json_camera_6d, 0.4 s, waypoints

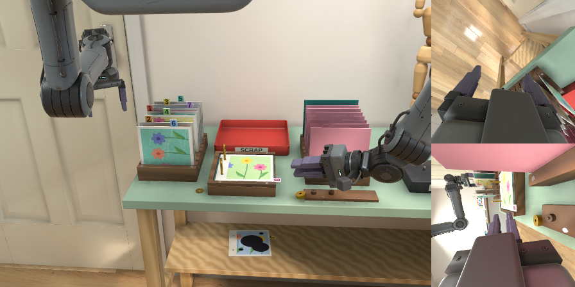R 204 60 1058, -85 7 53, 36 81 46, 16. L -333 -105 1315, 4 90 43, 92 -20 34, 94. Base. Camera 599, -4 -90 -43
{"right": {"position": [0.204, 0.060, 1.058], "rotation": [0.394, -0.582, 0.712, 0.359, 0.810, 0.463], "gripper": 0.016}, "left": {"position": [-0.333, -0.105, 1.315], "rotation": [-0.390, -0.378, 0.840, 0.920, -0.201, 0.337], "gripper": 0.094}, "base": [0.000, 0.000, 0.000]}

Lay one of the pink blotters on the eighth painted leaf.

{"right": {"position": [0.251, -0.001, 1.040], "rotation": [-0.011, -0.805, 0.593, 0.528, 0.499, 0.687], "gripper": 0.016}, "left": {"position": [-0.333, -0.106, 1.316], "rotation": [-0.390, -0.378, 0.839, 0.920, -0.201, 0.337], "gripper": 0.094}, "base": [0.000, 0.000, 0.000]}
